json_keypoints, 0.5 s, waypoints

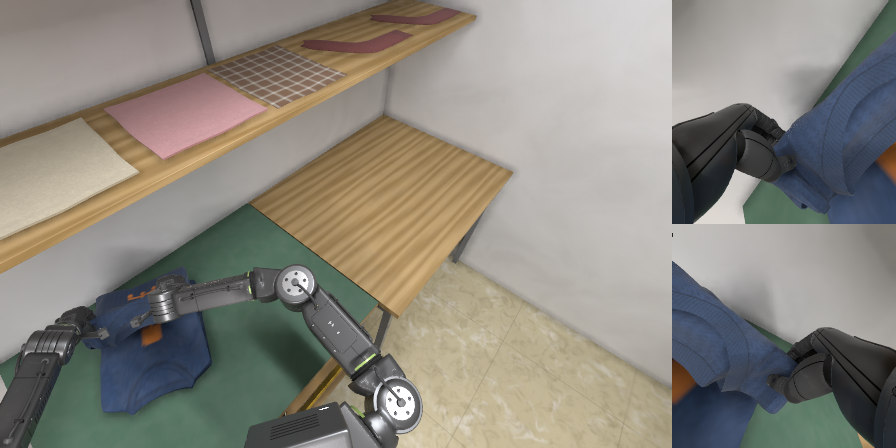R 667 34 941, 18 1 -98, 97 -20 17, 6, tips 20 34 103, 16 55 105, 3 51 105, -11 46 101, -23 49 92. L 715 226 942, 18 1 -98, -97 20 -17, 6, tips 12 -33 103, 18 -52 105, 3 -51 105, -11 -49 103, -23 -49 92. Base. Camera 45 -16 1766, 49 -44 -75, -65 -76 2
{"right": {"points": [646.3, 32.9, 1058.7, 654.8, 36.7, 938.4, 680.1, 31.5, 942.8], "thumb": [19.5, 34.0, 102.9], "index": [16.3, 54.8, 105.5], "middle": [3.4, 50.7, 104.6], "ring": [-10.8, 46.2, 101.4], "little": [-23.3, 48.6, 91.6]}, "left": {"points": [693.5, 225.1, 1059.9, 702.1, 228.8, 939.6, 727.6, 223.7, 944.1], "thumb": [12.1, -32.8, 102.9], "index": [17.5, -52.4, 105.4], "middle": [2.8, -51.3, 104.6], "ring": [-10.8, -49.2, 102.8], "little": [-22.9, -48.7, 91.8]}, "base": [0.0, 0.0, 0.000]}

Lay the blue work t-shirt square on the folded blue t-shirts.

{"right": {"points": [643.3, 33.7, 1034.5, 630.1, 43.3, 915.2, 649.6, 39.3, 914.4], "thumb": [16.5, 55.0, 92.9], "index": [16.7, 38.3, 99.6], "middle": [3.9, 45.4, 102.2], "ring": [-10.6, 45.0, 100.8]}, "left": {"points": [689.8, 226.7, 1034.9, 678.0, 236.0, 915.4, 697.6, 232.0, 914.9], "thumb": [15.3, -54.0, 92.7], "index": [16.5, -37.1, 99.4], "middle": [3.8, -44.4, 102.6], "ring": [-10.5, -46.7, 101.9], "little": [-22.8, -47.9, 91.8]}}
